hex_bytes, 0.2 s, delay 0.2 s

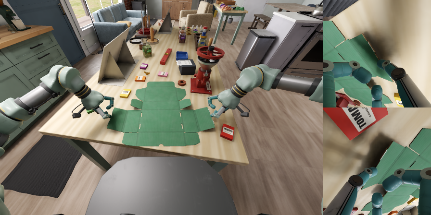R 257 464 387, -38 92 0, -92 -38 -1, 15, tips 0 -8 151, 17 10 108, -16 10 108. L -263 464 382, 37 93 1, -93 37 -1, 15, tips 0 9 151, 17 -9 109, -16 -10 108. Base. Head 0 47. Camera 1296, 0 73 68, 100 0 0

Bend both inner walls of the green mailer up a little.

7EF88F7F9800800800E198008217E88008008008008008007F07827F18038057F6E308007CD7D7800800800800800800800800800800800
